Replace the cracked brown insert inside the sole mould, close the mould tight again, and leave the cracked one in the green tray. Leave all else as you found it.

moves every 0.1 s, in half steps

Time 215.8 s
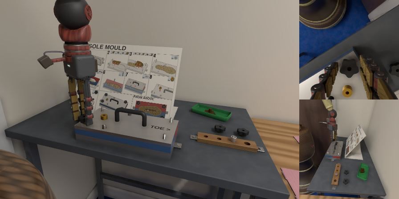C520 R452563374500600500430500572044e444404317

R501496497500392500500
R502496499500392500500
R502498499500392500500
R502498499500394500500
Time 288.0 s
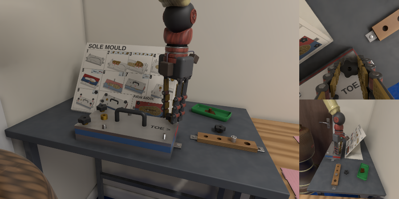C520 R517563381500600500567500426033e477414323

hold
hold
R499498498
hold
R499502498
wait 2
R499500498500546500500
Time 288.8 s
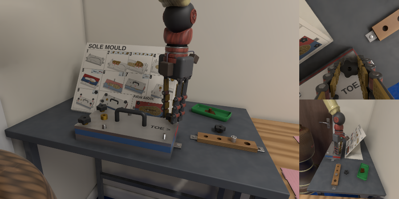C520 R517563381500600500567500426033e477414323

R501498497500592500500
R501498497500612500500
R501498497500612500500
R501498497500612500500
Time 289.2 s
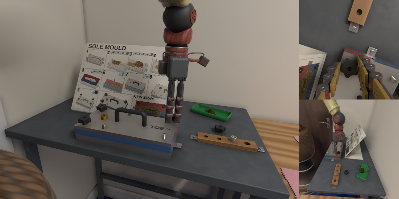C520 R517563381500600500500500400033e477414323

R501498497500612500500
R499498496501612502500
R499498496501612502500
R498498497500612500500
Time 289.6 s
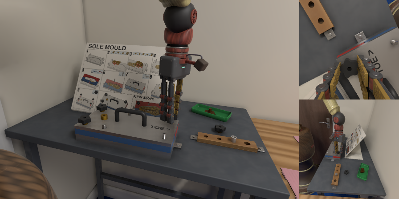C520 R517563381500600500433500426033e477414323

R498498497500612500500
R498498497500612500500
R498498497500610500500
R498498497501610502500
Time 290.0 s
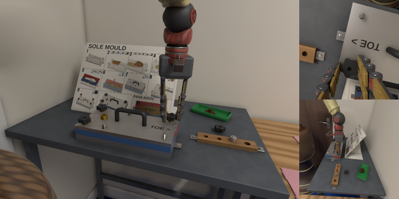C520 R517563381500600500400500499033e477414323

R498498497501612502500
R496498498500612500500
R496498498502610499500
R496498498503610501500
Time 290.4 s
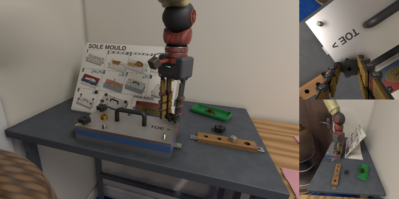C520 R517563381500600500440500580033e477414323

R496498498501612502500
R497498499501612502500
R497496499503610501500
R497496499503610501500
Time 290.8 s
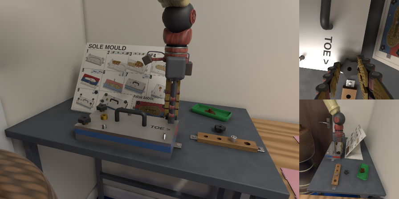C520 R517563381500600499518501598033e477414323

R497496499503612501500
R497496499503612501500
R497496499502610499500
R498496501502610499500
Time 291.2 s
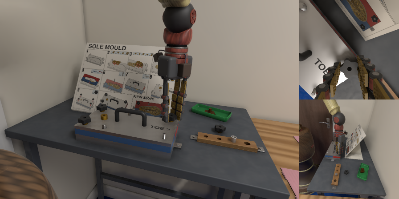C520 R517563381500600499585501553033e477414323

R498496501502612499500
R500496500502612499500
R500496500502604499511
R500496500502568499500
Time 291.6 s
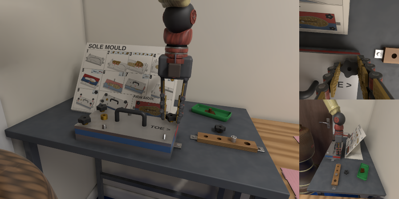C520 R517563381500600500599500483033e477414323

R499496498502528499500
hold
hold
R499498498500500500500
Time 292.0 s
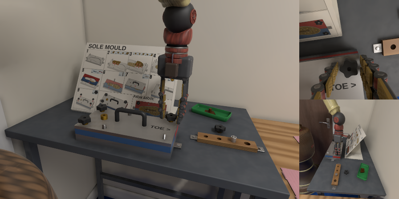C520 R517563381500600500593500463044e477414323

hold
hold
R496496498
hold
